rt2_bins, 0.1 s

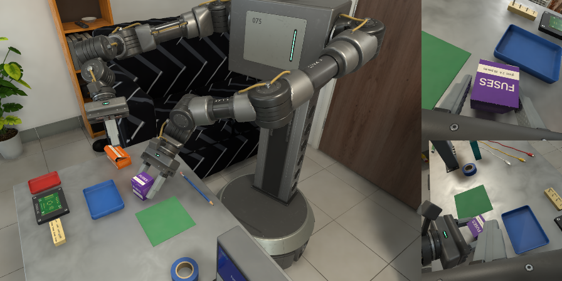R 684 -158 163, 36 67 -65, 88 -47 0, 0. L 671 -85 20, 76 -4 -65, -5 -100 0, 60. Base. Camera 1022 450 624, -64 -51 -58, -63 78 0

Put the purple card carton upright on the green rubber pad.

0 128 128 128 128 128 128 255 128 128 128 128 128 128 116 128 128 128
